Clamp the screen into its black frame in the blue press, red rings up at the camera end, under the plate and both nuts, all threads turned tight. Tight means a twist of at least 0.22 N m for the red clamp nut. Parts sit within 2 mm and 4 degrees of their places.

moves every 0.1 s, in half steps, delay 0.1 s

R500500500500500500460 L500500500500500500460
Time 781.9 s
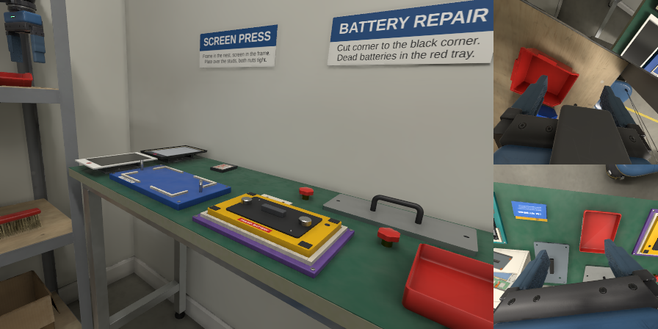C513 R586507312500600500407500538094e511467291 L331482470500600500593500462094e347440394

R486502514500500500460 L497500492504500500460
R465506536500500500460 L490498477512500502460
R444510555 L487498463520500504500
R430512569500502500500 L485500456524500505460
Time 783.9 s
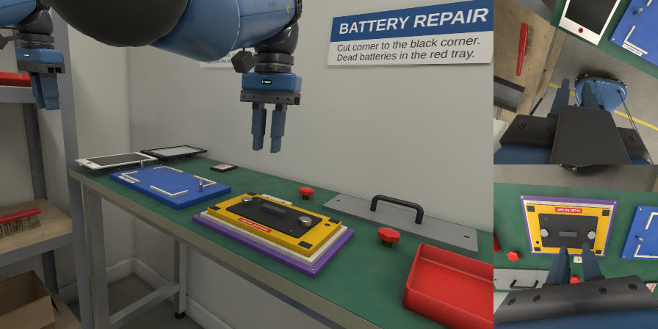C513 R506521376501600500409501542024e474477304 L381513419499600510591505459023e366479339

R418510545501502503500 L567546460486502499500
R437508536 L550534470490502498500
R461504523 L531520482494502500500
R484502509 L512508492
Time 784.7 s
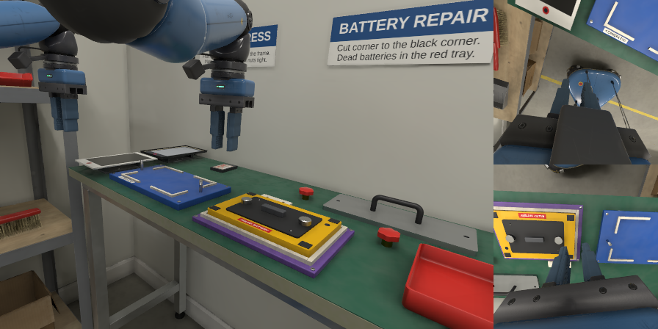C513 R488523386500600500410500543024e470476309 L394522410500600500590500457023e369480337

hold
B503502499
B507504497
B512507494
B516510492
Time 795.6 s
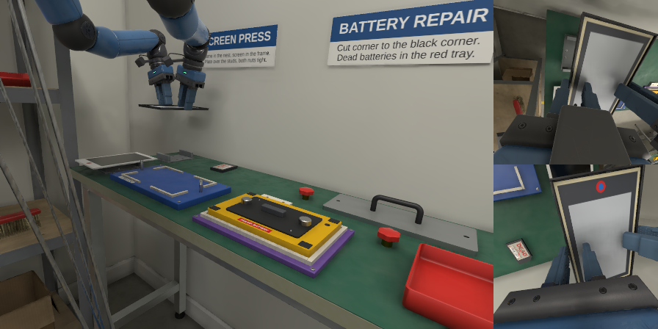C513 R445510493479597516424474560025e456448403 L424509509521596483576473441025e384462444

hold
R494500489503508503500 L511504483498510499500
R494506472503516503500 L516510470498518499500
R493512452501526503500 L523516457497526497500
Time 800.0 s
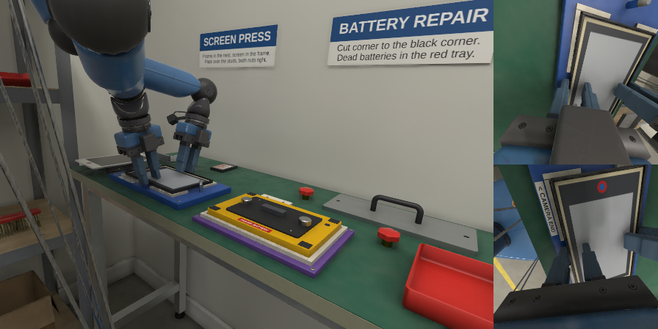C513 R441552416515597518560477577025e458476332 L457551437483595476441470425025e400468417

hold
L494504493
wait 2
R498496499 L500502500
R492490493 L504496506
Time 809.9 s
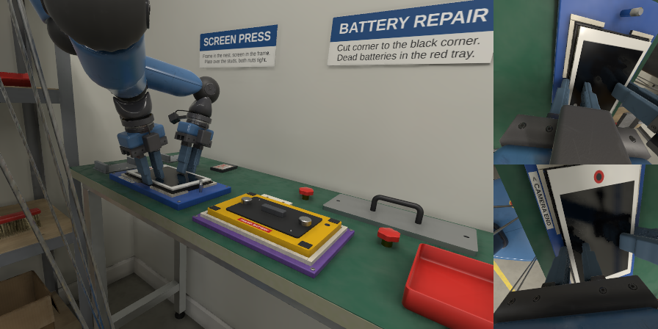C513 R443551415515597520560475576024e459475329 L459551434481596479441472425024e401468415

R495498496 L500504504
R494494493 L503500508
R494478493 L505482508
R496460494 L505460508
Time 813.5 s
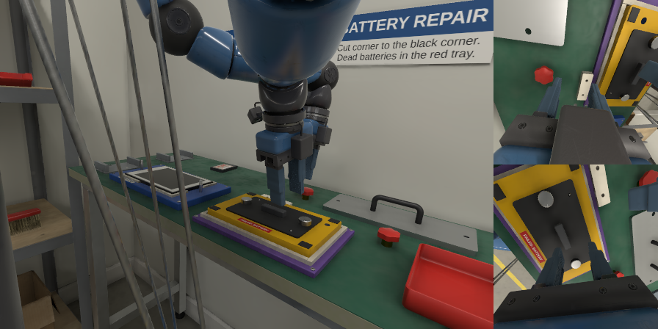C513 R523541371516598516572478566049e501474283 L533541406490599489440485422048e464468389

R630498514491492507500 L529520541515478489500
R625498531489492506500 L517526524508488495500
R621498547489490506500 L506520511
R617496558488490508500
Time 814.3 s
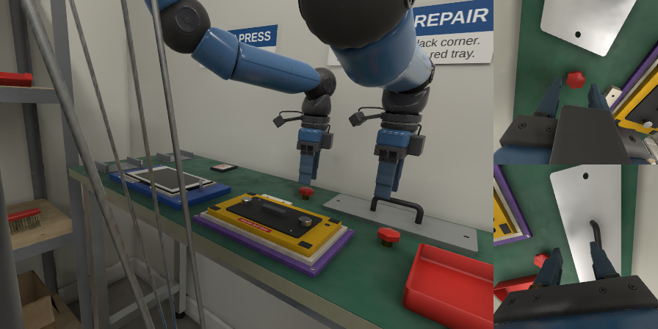C513 R575540386501600503564497577049e523471324 L539546417500600500454500411048e467466391

R528498515
R509498505
hold
R498498499
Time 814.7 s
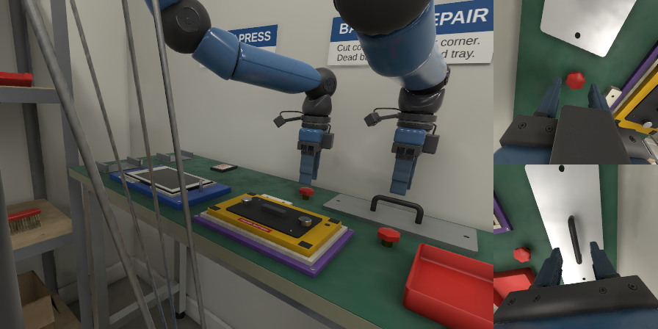C513 R583540390499600500562500578049e531466331 L539546416500600500454500411048e467466391

hold
hold
R500504500 L499504502500508500500
R500510500 L499510502500514500500
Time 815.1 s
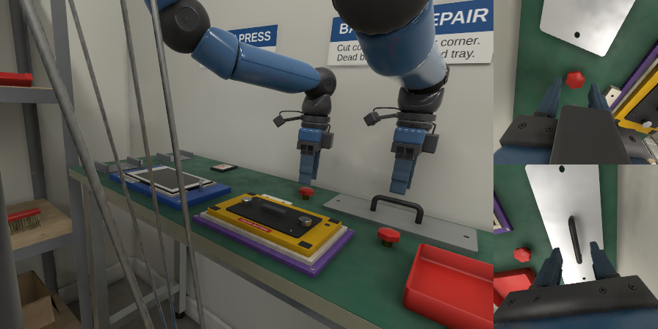C513 R583540390500600500562500578049e531466331 L539546416500600500454500411048e467466391

R500512500498500499500 L499512502500518500500
R499516502 L500514500500520500500
R497528501 L500524500500516500500
R498540499 L500532500500508500500
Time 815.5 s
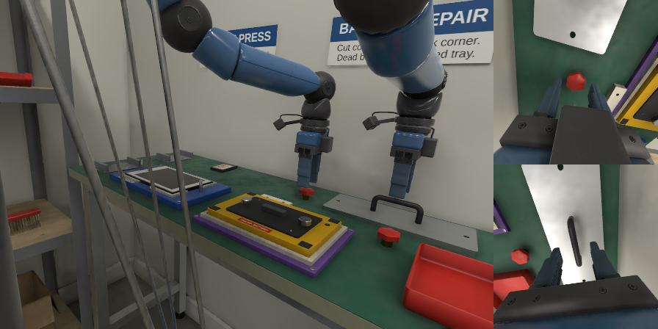C513 R583543391500600499562501578049e532465332 L539549417500600500443500418048e468466391

R500540500 L498532499500504500500
R502532501 L500524500
R500518500 L500512500
L498504499
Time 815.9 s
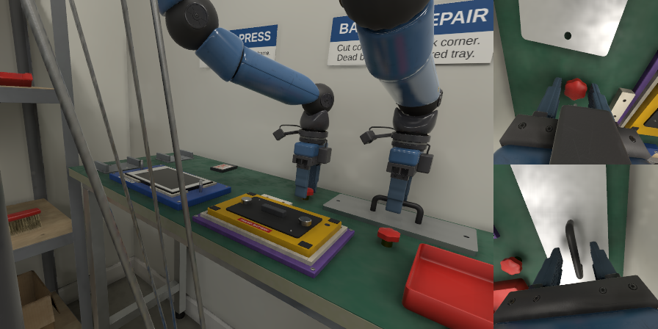C513 R583551391500600499562501578049e534464335 L539555417500600500440500420048e470464392

hold
hold
hold
hold
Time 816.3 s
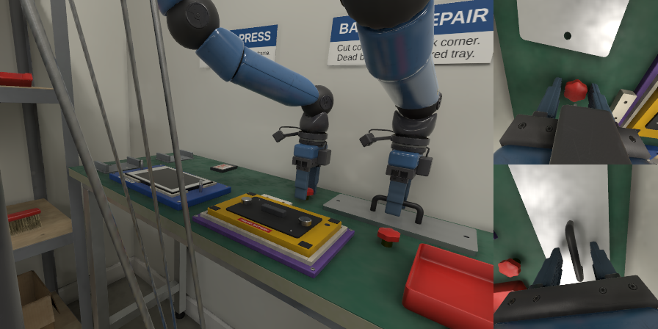C513 R583552391500600499562501578049e534463335 L539556417500600500440500420048e471464392

R500500500500500500460 L500500500500500500460
R500500500500500500460 L500500500500500500460
R499500497500500500460 L500498500500500500460
R500498500500500500460 L500498500
R500500500500500500471
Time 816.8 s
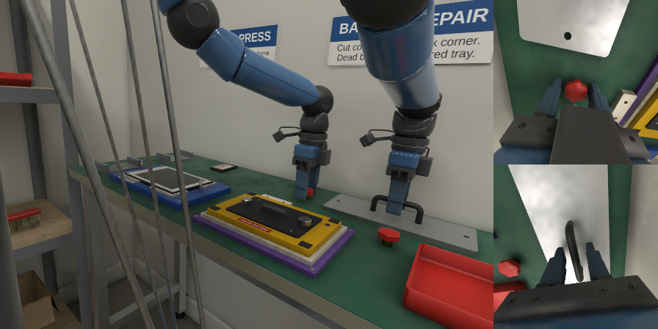C513 R583552391500600499562501578029e534464335 L539556417500600500440500420048e471464392

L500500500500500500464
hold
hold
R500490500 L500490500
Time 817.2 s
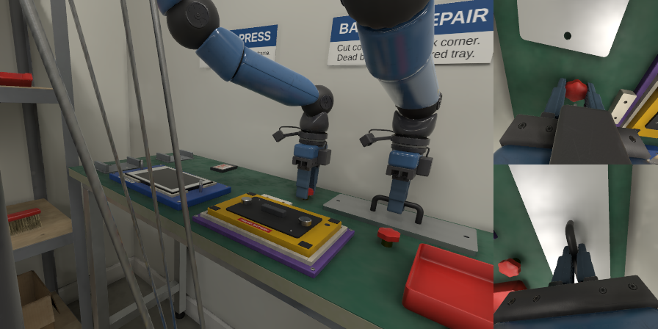C513 R583552391500600499562501578012e534463335 L539556417500600500440500420034e471464392

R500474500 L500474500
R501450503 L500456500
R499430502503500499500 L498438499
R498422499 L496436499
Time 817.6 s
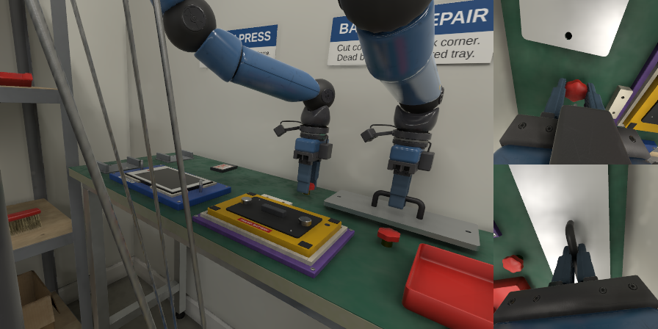C513 R583548391499600499562501578012e532465333 L540551417500600500440500420035e468465391

R498434499 L496448499
R498458499 L498466499
hold
hold
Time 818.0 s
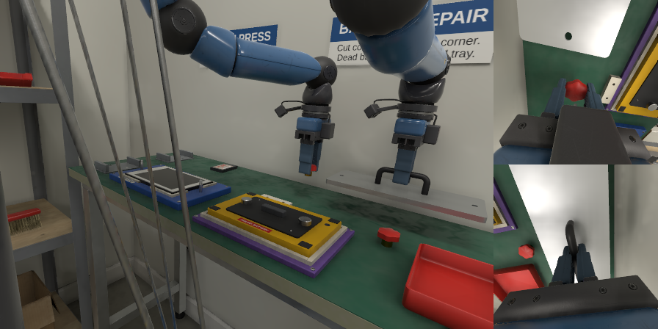C513 R582535390500600500562500578012e530467331 L539539417500600500440500420034e465467390

hold
R500492500
hold
L497496497
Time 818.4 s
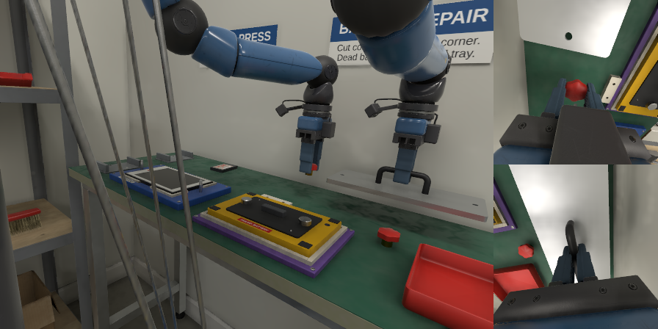C513 R583535391500600500562500578012e530467331 L540539417500600500440499420034e465467390

R496490499 L497496497
hold
L496498499
hold
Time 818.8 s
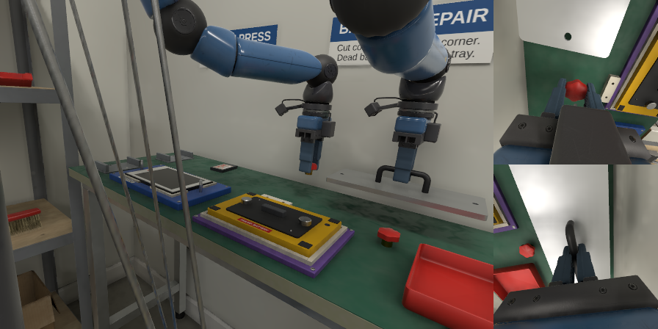C513 R582535390500600500562500578012e530467330 L539539417500600500440500420034e465467390

hold
hold
B497505503
B492515508
B486525514
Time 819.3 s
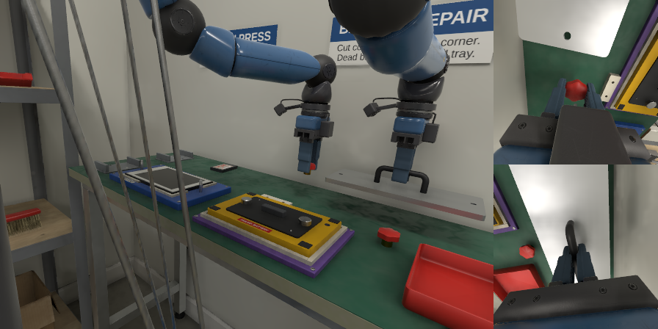C513 R581535391499600500562500579012e529467331 L538539417499600500440499420034e464467390

B481533518
B478538521
B477540523
B478538522
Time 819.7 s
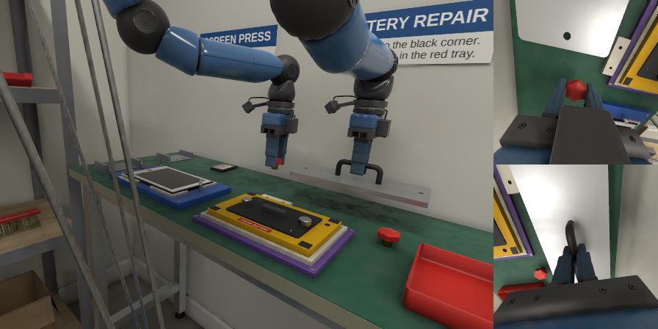C513 R560535404500600500557500582012e514467339 L515539427500600500445499417034e446467395

B480533519
B485525514
B490516510
B496507505
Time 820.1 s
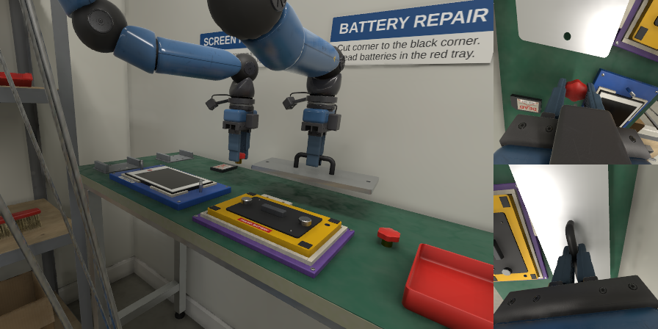C513 R540535413500600500553500585012e496467347 L493539434500600500449500414034e425467399

hold
hold
hold
hold
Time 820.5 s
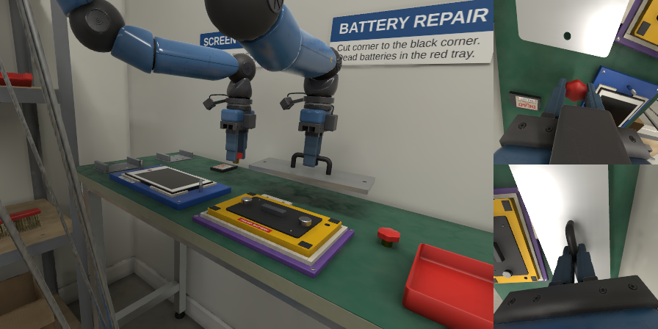C513 R540535414500600500552500585012e494467348 L493539434500600500450500414034e422467399

hold
hold
hold
hold
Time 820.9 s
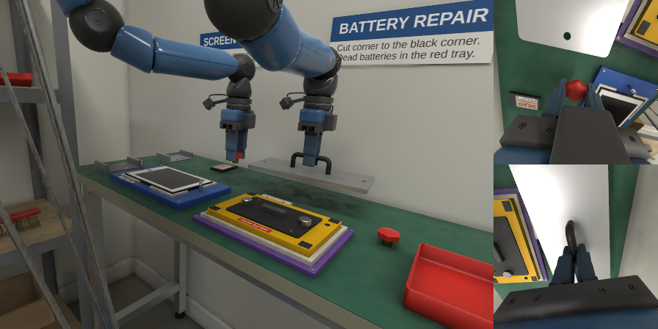C513 R539535414500600500552500585012e494467348 L492539434500600500450500413034e422467399

hold
R469492503 L470496505500486500500
R435490507500502500500 L435492513500472500500
R408490511500504500500 L404492521500460500500
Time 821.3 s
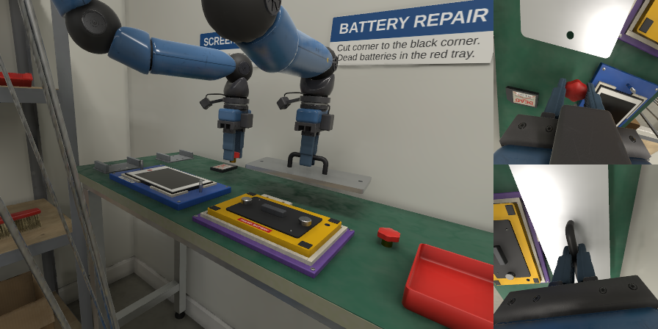C513 R535535414500600500553500585012e493467347 L489539435500600500456499410034e420468399

R396488513 L385490524500450500500
R394490513500502500500 L380490526500446500500
R399492512500504500500 L382490527502446501500
R401492513 L383490525501446503500
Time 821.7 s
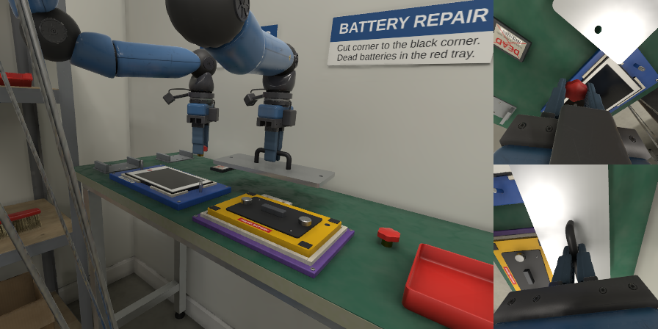C513 R513534417500600500555500583012e484470343 L464536441501600499492499400034e403474393

R401492513500502500500 L383490525499446502500
R396492513500504500500 L382490527500446500500
R396492513499504502500 L380490528502446501500
R396490513 L380490528501446503500
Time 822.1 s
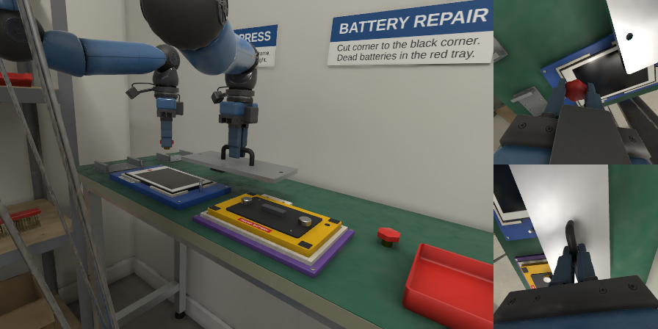C513 R491534420500600499558500581012e477472341 L439534447501600499533499405034e390476385

R396490513500502500500 L381490529501446503500
R398490514500504500500 L387490527501448503500
R400492515 L392490524499450502500
R401494513501504503500 L415492520499460502500
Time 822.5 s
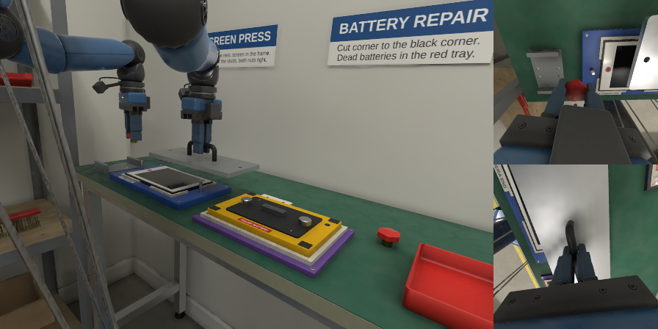C513 R468533423500600499560501580012e472471343 L414532453500600500567499426034e386476378

R405500512 L441496514501474503500
R427510510500502500500 L469498507501488503500
R455516506 L490498503500496500500
R480510503
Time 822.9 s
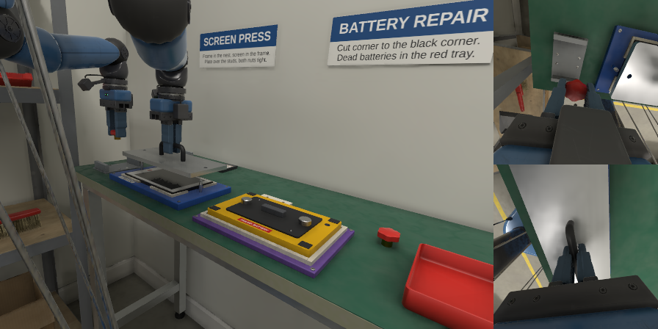C513 R450536425500600499562501579012e466470347 L403531455500600500579500438034e387476377

hold
hold
hold
hold
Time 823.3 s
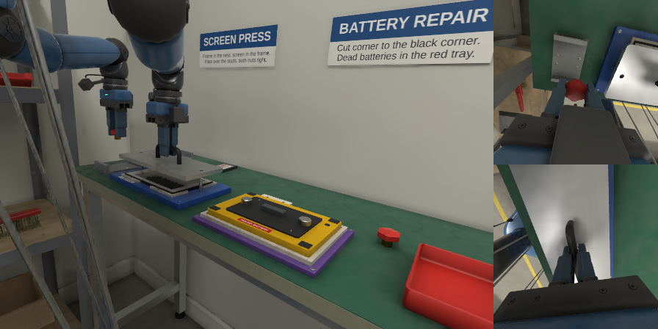C513 R449537426500600499562501579012e465469348 L403531455500600499579500438034e387476377

hold
R500496500
L500500500
hold
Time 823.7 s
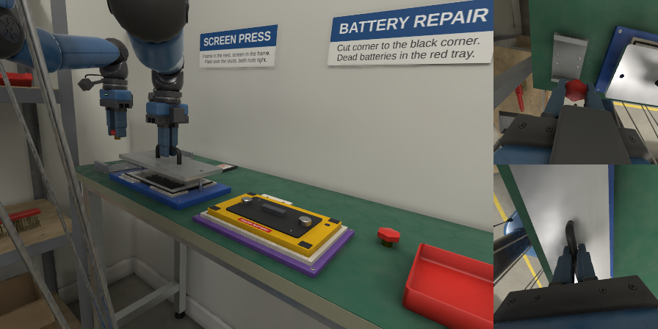C513 R449537426500600499562501579012e465469348 L403531455500600499579500438034e387476377

hold
hold
R498498499
R497504501500502500500
R499504502
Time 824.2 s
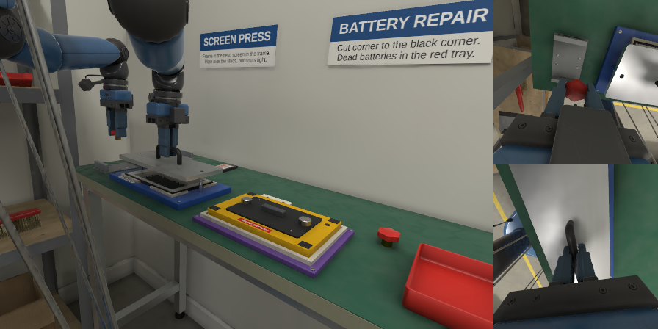C513 R449538426500600499562501579012e465469348 L403532455500600500579500438034e387476377

R500500500
hold
hold
hold
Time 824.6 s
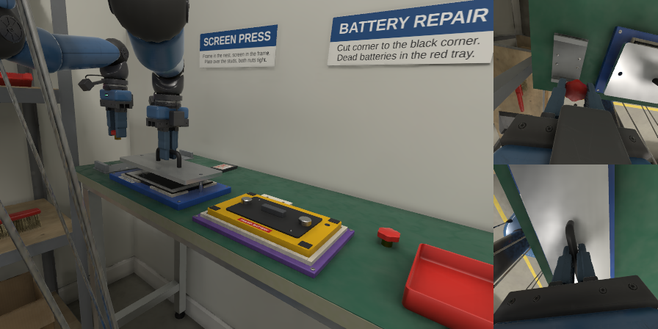C513 R449539426500600499562501578012e465469349 L403532455500600499579500438034e387476377

hold
R498494499
R500502500
R500510500
R500514500
R498512499
